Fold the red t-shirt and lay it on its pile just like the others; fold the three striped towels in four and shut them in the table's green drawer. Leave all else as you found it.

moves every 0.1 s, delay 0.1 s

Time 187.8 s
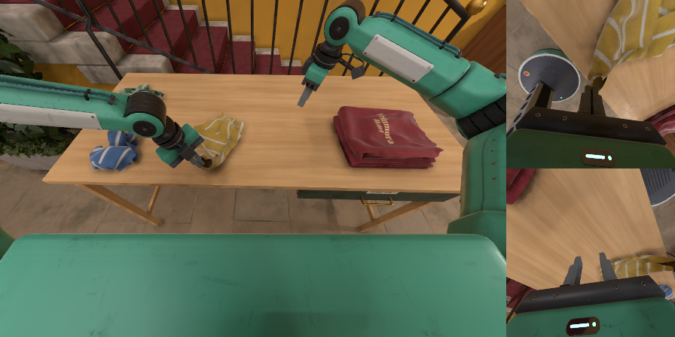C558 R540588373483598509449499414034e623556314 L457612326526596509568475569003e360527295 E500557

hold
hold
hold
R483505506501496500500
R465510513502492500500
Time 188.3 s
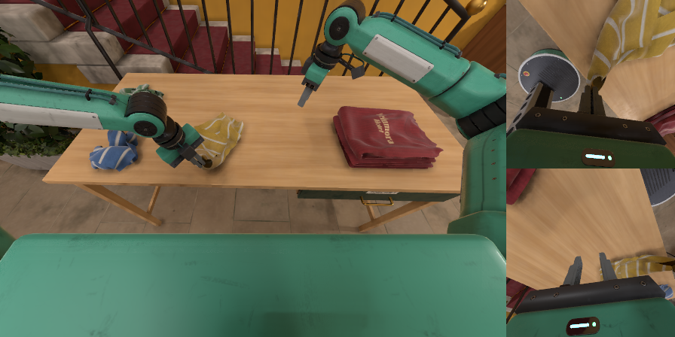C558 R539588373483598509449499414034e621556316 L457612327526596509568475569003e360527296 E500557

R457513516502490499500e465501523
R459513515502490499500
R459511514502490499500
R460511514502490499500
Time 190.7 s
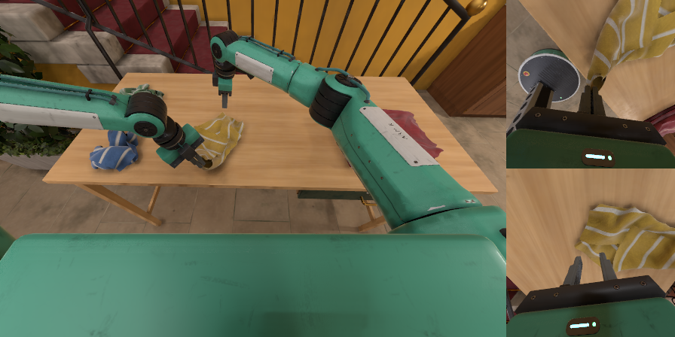C558 R468611401483598509506510401034e548561334 L458612326526596509568475569003e360527296 E500557

R500523503496503499500
R499528503496503499500
R499527503496503499497
R500527503496504498497
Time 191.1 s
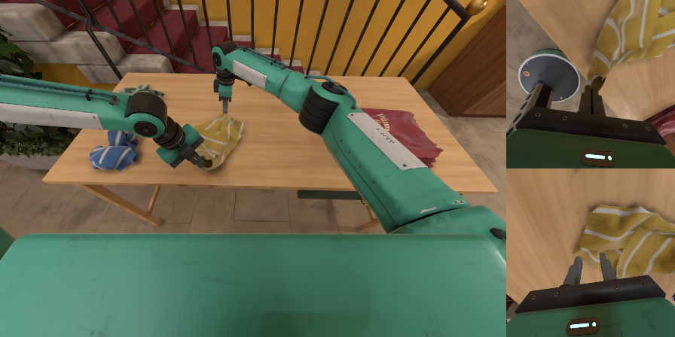C558 R468623403485599503502503400031e539566332 L458612326526596509568475569003e360527296 E500557

R499525503497504498500
R500520501
R501514499
R503510499
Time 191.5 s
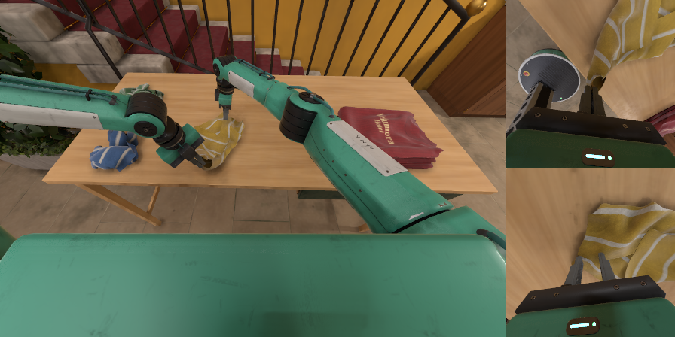C558 R467632405487599500498500400031e530569329 L458612326526596509568475569003e361527296 E500557

R502510498
R501510497
R501509497
R502506497
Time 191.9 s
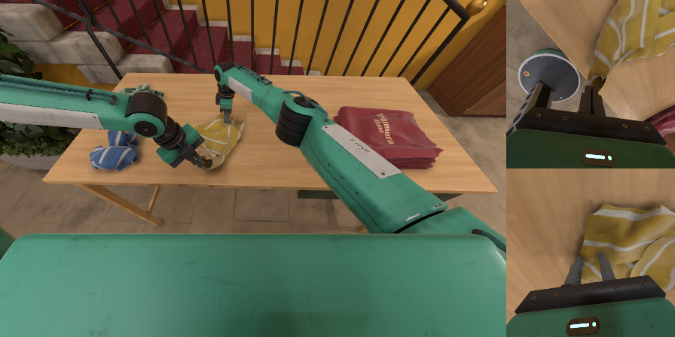C558 R467637405487599501498500400031e527571328 L458612327526596509568475569003e361527296 E500557

hold
hold
hold
R502500497500500500495
hold
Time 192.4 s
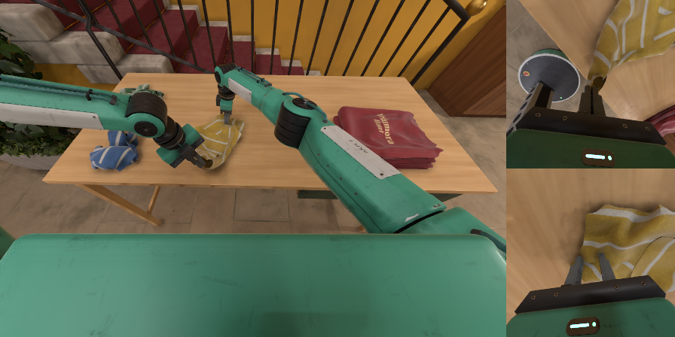C558 R467637405486599501498500400031e527571328 L458612327526596509568475569003e361527296 E500557

hold
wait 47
R502500498500500500493
hold
hold
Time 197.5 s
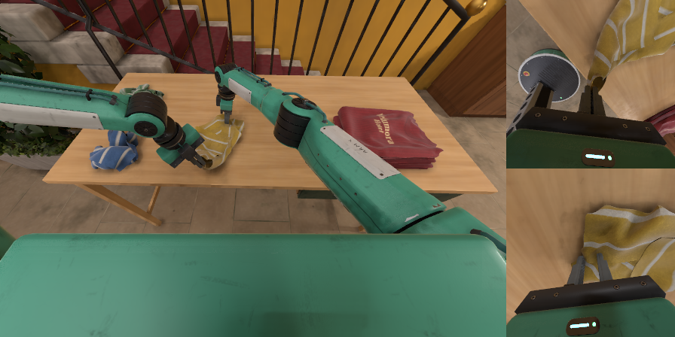C558 R467638405487599500499500400019e526571327 L458612327526596509568475569003e360527296 E500557

hold
R502499497501500500493
hold
R502500498500500501500
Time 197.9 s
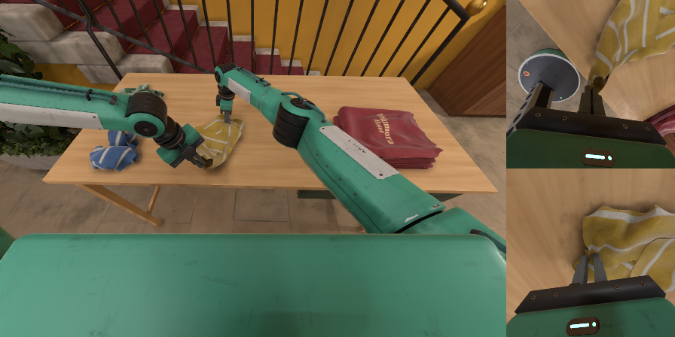C558 R467637405487599500499500400012e527571328 L458612327526596509568475569003e361527296 E500557

hold
hold
R501500497500500500496
hold
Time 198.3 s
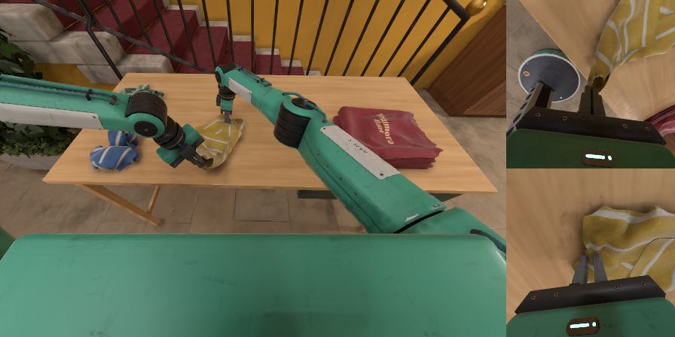C558 R467638405486599500499500400007e526571327 L458612327526596509568475569003e361527296 E500557

R501499497500500500497
hold
R502500497500500500506
R502499497500500500495
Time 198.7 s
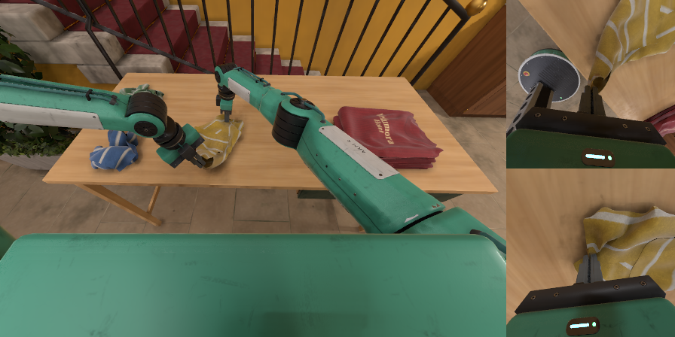C558 R467638405486599500499500400003e525571327 L458612327526596509568475569003e361527296 E500557

hold
R502499497
hold
hold
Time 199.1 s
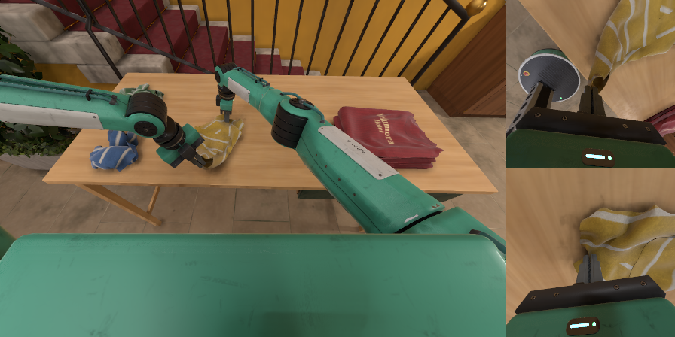C558 R467638405487599500499500400002e525571327 L458612327526596509568475569003e361527296 E500557

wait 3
R507489496
R512478495e536494513
R516474496
R516474495
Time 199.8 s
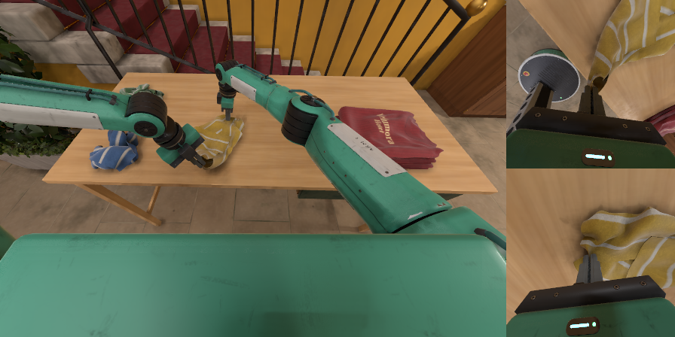C558 R469633405487599501498500400002e534570330 L458612327526596509568475569003e361527296 E500557

R514473495
R513473496
R514474496
R513476496
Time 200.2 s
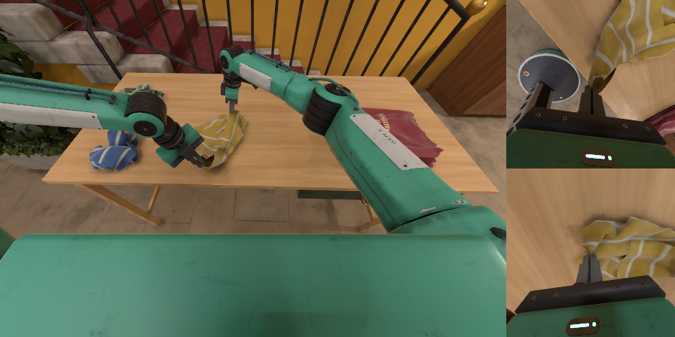C558 R475622403487599500498500400002e546566334 L458612326526596509568475569003e360527296 E500557

R509485497
hold
hold
hold
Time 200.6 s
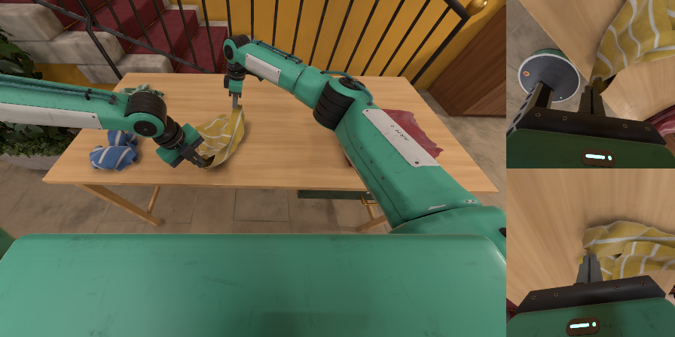C558 R479616403487599500498500400002e551563335 L457612327526596509568475569003e360527296 E500557

hold
hold
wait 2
R511484499501507501500 L497487508501497499500
R522470499503514502500e531488504 L493474516502494499500
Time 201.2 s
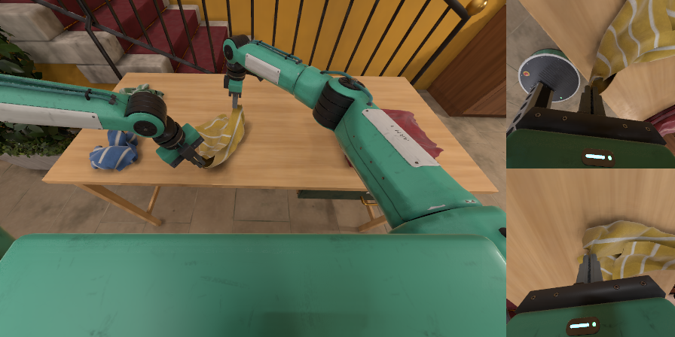C558 R479616403487599500499500400002e551563334 L457612326526596509568475569003e360527296 E500557

R527464500503516502500e534483502 L493469518503493499500
R527465499503516502500 L494469519503493499500
R526465500503516502500 L492470520502493499500
R525465500503516502500 L491470520503493499500
